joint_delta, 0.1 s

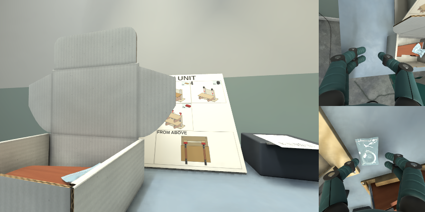R joints 98 127 -89 108 108 -72 -158, 343 -558 42, 0 2 -100, -93 37 0, 60, tips 0 -39 146, 12 38 146, -12 38 146. L joints 146 133 -99 115 -70 89 -79, 379 467 178, 30 -21 -93, -9 -98 19, 28, tips 0 23 146, 12 -22 147, -12 -22 147. Torso joints 375. Base. Camera 183 15 151, 99 17 1, 17 -99 0

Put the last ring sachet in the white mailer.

R499498497496500504497501t500500500i500500500m500500500 L500500500500500500500499t500500500i500500501m500500501 B500500500
